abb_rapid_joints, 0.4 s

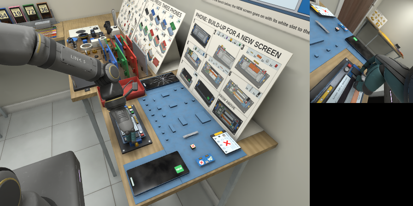R joints -76 32 -38 111 -11 67 138, 355 159 23, 5 0 -100, -3 -100 0, 5, tips 15 26 90, 15 50 92, 6 37 56. Torso joints 477. Base. Camera 302 -228 508, 26 70 -66, 92 -38 -5
MoveAbsJ [-76.4,31.5,-37.6,111.1,-11.2,66.7,138.3], vmax, fine, tool0;
g_MoveTo 5.1;
Set_thumb [14.8,25.7,90.1];
Set_index [15.3,50.2,91.7];
Set_middle [5.6,36.6,56.1];
Set_torso [476.6];
Set_base [0.0,0.0,0.0];

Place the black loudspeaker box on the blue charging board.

g_MoveTo 10.0;
Set_thumb [14.6,22.6,90.1];
Set_index [15.4,54.9,91.7];
Set_middle [5.6,36.6,57.1];
